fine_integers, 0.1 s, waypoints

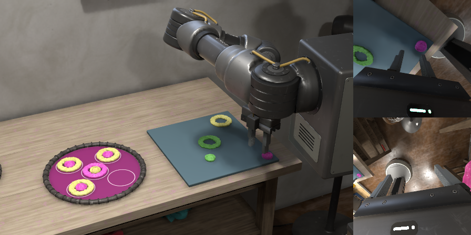R 448 -379 327, 0 0 -100, 0 -100 0, 110. L 375 134 51, 0 0 -100, -90 -43 0, 42. Camera -933 779 1010, 82 -25 -51, -29 -96 -1
44774,-37865,32716,31413,3,-7,11000,37490,13425,5077,-26576,16700,-25,4153

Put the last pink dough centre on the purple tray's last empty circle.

44805,-37778,32612,31418,34,-7,11000,36676,10751,5077,-26373,17039,-33,4153
